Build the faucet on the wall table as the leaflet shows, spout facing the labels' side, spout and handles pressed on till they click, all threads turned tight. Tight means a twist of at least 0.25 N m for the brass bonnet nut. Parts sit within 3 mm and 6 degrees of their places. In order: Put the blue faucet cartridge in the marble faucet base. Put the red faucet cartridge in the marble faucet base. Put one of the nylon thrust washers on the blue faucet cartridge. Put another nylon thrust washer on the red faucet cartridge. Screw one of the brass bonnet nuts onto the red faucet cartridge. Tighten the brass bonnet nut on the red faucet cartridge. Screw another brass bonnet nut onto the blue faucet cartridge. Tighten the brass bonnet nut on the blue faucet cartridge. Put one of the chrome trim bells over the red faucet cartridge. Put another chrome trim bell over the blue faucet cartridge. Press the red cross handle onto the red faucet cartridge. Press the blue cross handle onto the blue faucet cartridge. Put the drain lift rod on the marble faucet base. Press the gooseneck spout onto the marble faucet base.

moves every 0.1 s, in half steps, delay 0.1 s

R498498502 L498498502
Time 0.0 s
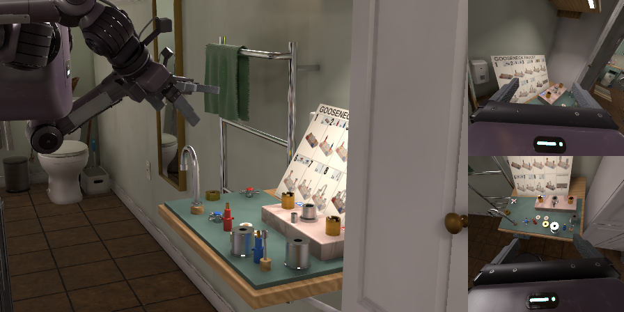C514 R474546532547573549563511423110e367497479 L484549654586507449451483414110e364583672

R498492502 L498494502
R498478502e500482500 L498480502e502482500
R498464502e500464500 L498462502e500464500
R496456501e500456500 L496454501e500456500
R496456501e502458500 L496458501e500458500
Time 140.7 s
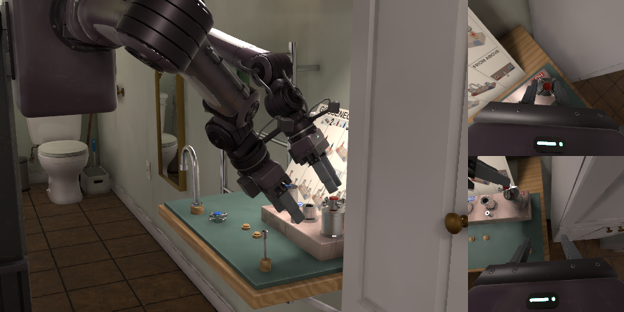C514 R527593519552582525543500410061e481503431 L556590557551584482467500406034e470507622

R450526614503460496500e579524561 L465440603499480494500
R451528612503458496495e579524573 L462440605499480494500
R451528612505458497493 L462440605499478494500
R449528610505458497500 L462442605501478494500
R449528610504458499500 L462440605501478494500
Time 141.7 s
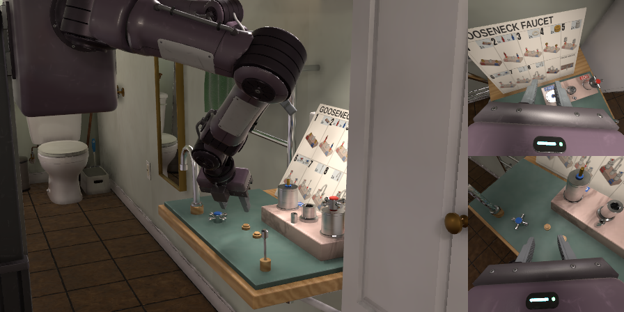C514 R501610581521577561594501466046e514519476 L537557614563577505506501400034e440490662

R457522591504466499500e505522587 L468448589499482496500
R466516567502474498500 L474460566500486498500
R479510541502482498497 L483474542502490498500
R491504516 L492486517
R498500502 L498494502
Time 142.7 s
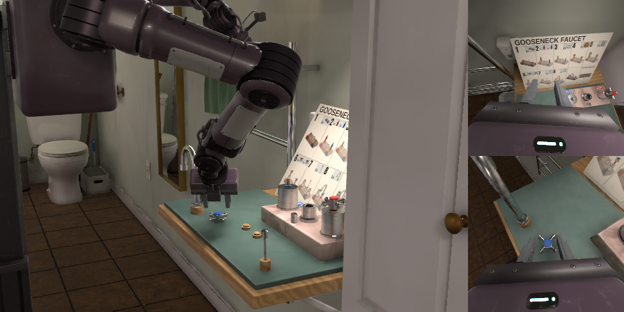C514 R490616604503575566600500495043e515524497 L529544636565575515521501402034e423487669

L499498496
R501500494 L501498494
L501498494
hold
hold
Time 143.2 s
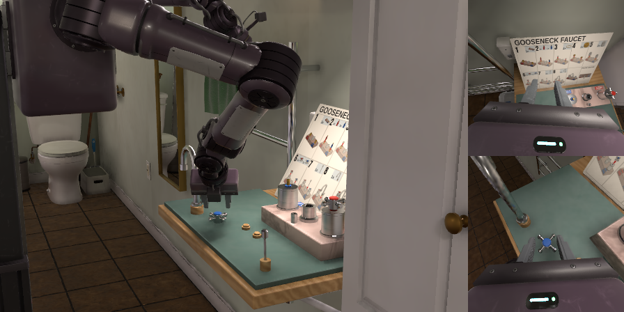C514 R491616603503575566600500495043e515524497 L529544636565575515521501402034e424487669

L496498497
R498500500
R500512502
R499524504
R499528504
R499524504
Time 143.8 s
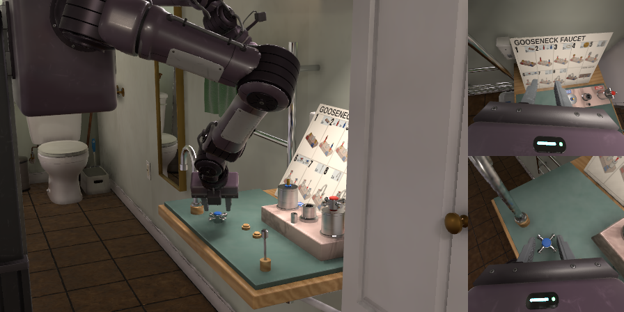C514 R491619604503575566600500495043e515526498 L529544636565575515521501402034e424487669

R500514502
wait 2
R498498498500500500460
R498498498500500500460
R498498500500500500460
hold
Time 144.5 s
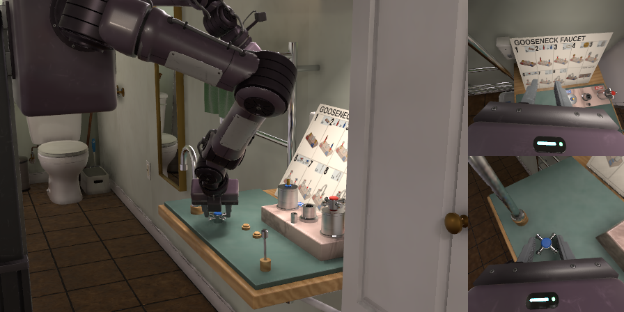C514 R491622605503575566600500495043e514528500 L529544636565575515521501402034e424487669

hold
R500498498500500500463
hold
hold
hold
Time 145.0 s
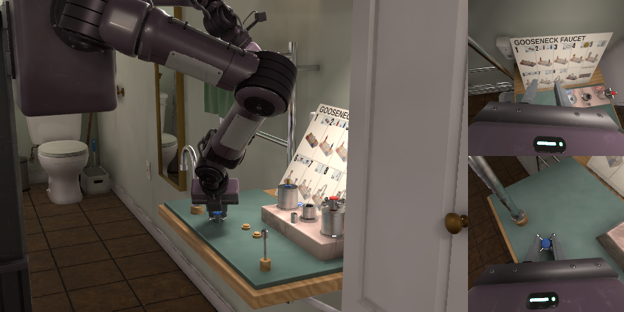C514 R491622605503575566600500495021e514528500 L529544636565575515521501402034e424487669

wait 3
R498478498
R499454496
R505430497
R515416497500502500500
R542422494500510500500
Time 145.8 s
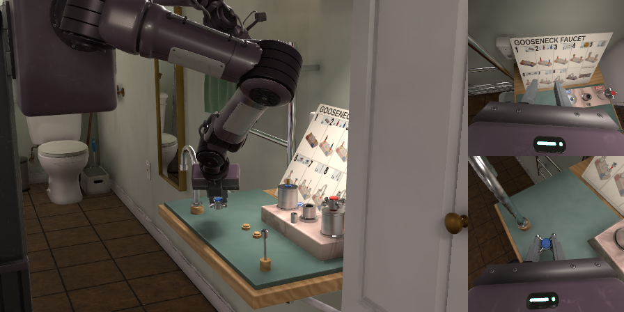C514 R492611605504575566600500495021e516523497 L529544636565575515521501402034e424487669

R573434492500516500500
R593444493500518500500e508460479
R604450493500520500500e508460483
R606452491500522500500
R604454491500522500500
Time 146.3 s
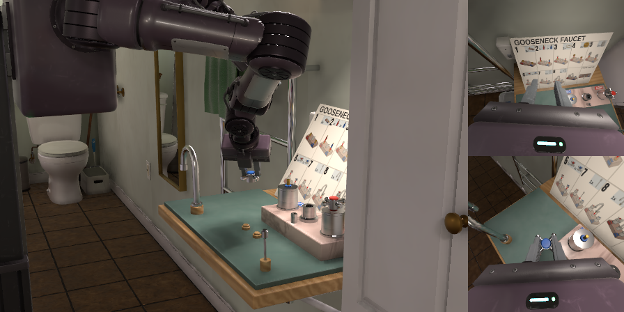C514 R515594604514575564598500478021e518512491 L529544636565575515521501402034e424487669

R591464492500520498500
R573478492500516498500
R544502495500510500500
R519516498
R502514498
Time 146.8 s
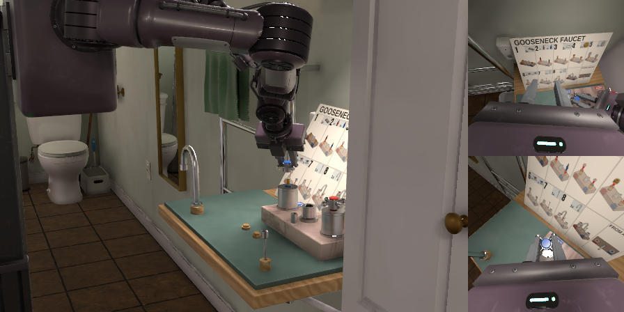C514 R535590602523576561594500465021e519508488 L529544636565575515521501402034e424487669

hold
hold
hold
hold
hold
R498502498500502500500
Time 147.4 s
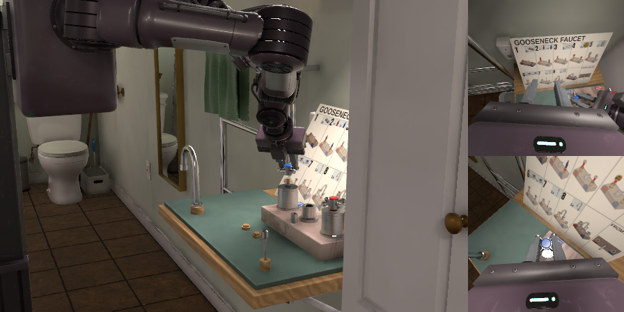C514 R535591602523575561594500465021e518509489 L529544636565575515521501402034e424487669

R498504498
R498506500500502500500
R498508500
R498508498
R498508498
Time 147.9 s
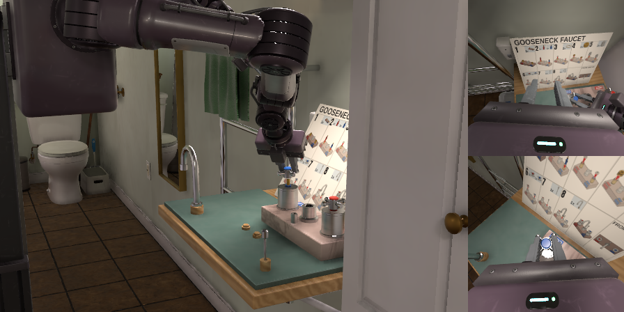C514 R535593602524576561593500463021e518510489 L529544636565575515521501402034e424487669

R498508498
R498508498
R496508497
R496508497
R498508498
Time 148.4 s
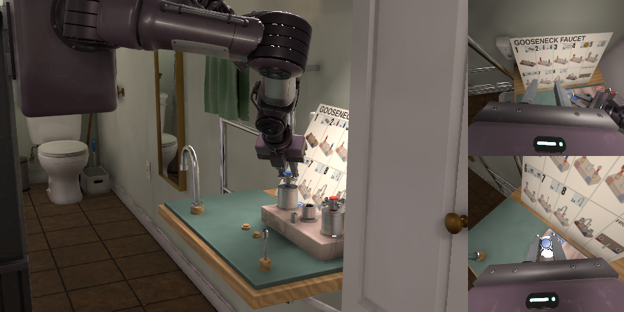C514 R535596602524576561593500463021e518512490 L529544636565575515521501402034e424487669

R498508498
R498508498
R498508498
R498512498
R498516498
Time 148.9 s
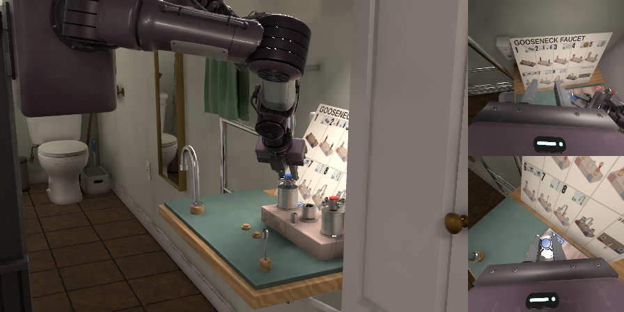C514 R535597602524575562593500463021e518513490 L529544636565575515521501402034e424487669

R498520498
R498526498498500500500
R496530497
R496532497
R497534495
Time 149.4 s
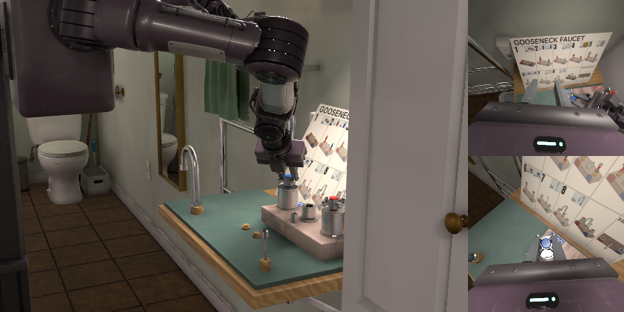C514 R535598602525574563593500463022e518514490 L529544635565575515521501402034e424487669

R500500500498500500500
R498500500496500501500
hold
R498500500
hold
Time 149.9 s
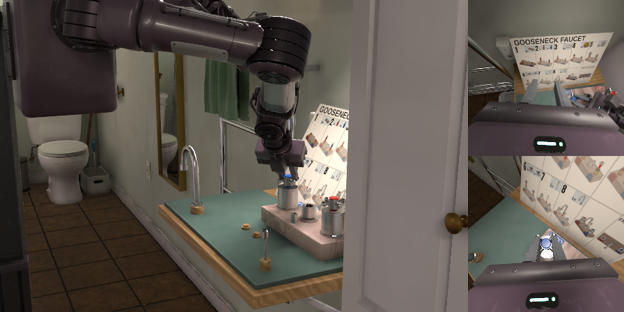C514 R535598602525575562593500463021e518513490 L529544636565575515521501402034e424487669

hold
R498500500500500502512
R496502497498500502500
hold
hold
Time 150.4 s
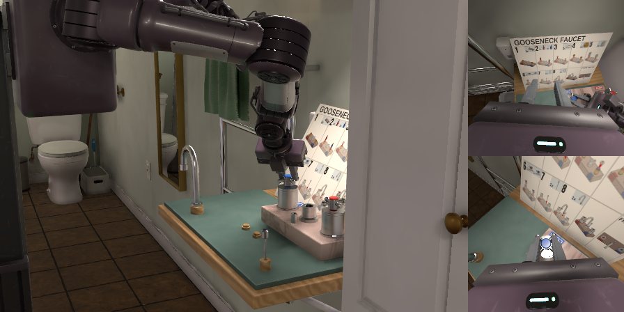C514 R535598602524575561593500463027e518513490 L529544636565575515521501402034e424487669

R498498500
hold
hold
hold
R498476498
R498456491
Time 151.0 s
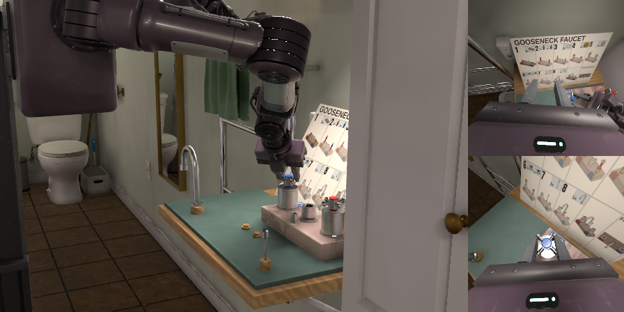C514 R535598602524575561593500463033e518513491 L529544636565575515521501402034e424487669

R491462463500506500500
R481478433500514502500
R474492405500520502500
R471504390498522502500
R469512383498524502500
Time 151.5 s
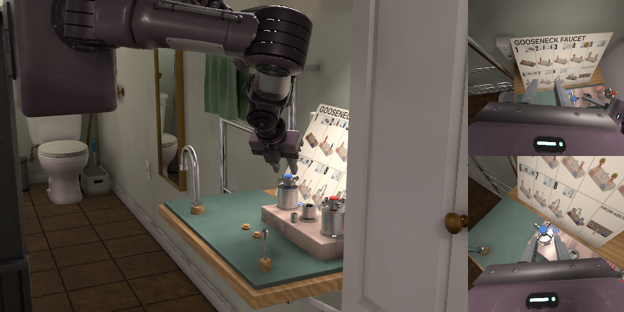C514 R532591589529576558589500454033e516509477 L529544636565575515521501402034e424487669

R469512383498524502500e463494413
R468512385498522502500e456490416 L498500500
R468510385498522502500
R468510385498524502500
R468512387498524502503
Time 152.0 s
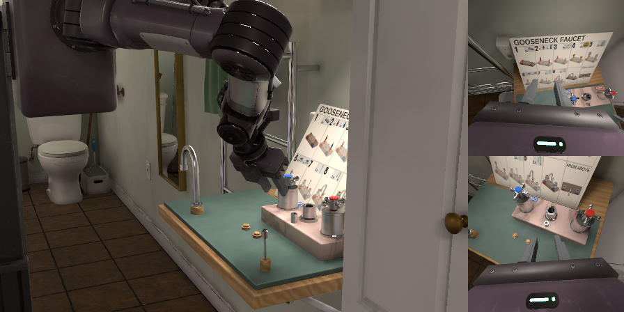C514 R524594557540578549577501436033e504508451 L529545636565575515521501402034e424487669

R468514396498522502500
R474514409498518502500
R483520441498512502500
R493526476
R497518493
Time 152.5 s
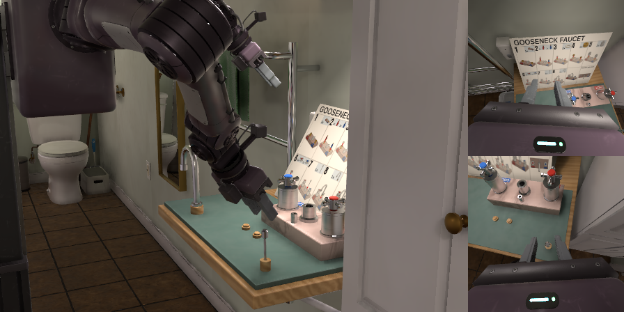C514 R516598531547579539563501423036e485506434 L529544635565575515521501402034e424487669

hold
hold
hold
hold
hold
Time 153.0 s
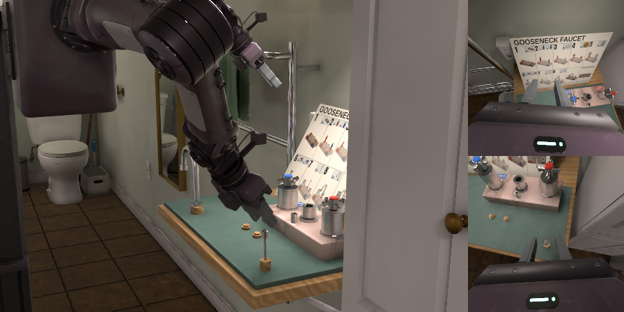C514 R517600530547579539563500423036e485506434 L529544636565575515521501402034e424487669

R498500500
hold
hold
hold
hold
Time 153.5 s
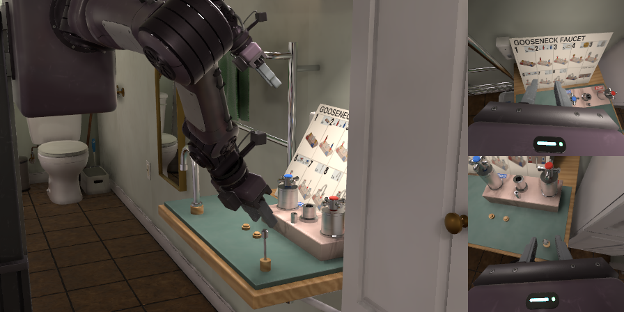C514 R516600530547579539563500423036e485506434 L529544635565575515521501402034e424487669

R496498501
hold
R496500501
hold
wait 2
R499516504501500496500
